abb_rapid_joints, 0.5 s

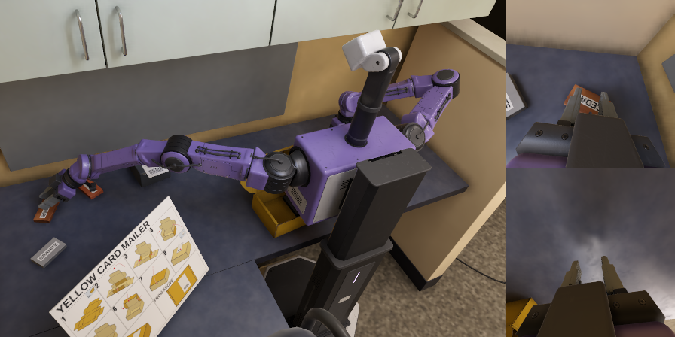R joints 135 62 33 136 -66 -77 84, 359 -240 71, 0 0 -100, 1 -100 0, 40. L joints 100 55 -7 36 -52 -28 81, 433 893 58, 11 76 -64, 99 -14 0, 34. Torso joints 656. Base. Camera -628 744 1188, 61 -36 -71, -42 -90 11
T_ROB_R: MoveAbsJ [134.6,62.4,32.6,135.5,-65.7,-77.3,84.1], vmax, fine, tool0;
T_ROB_R: g_MoveTo 40.2;
T_ROB_L: MoveAbsJ [100.2,55.2,-7.0,35.6,-52.3,-28.3,80.9], vmax, fine, tool0;
T_ROB_L: g_MoveTo 34.5;
Set_torso [656.2];
Set_base [0.0,0.0,0.0];

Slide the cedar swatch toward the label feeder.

T_ROB_L: MoveAbsJ [84.2,55.4,5.4,22.6,-44.0,-30.4,73.5], vmax, fine, tool0;
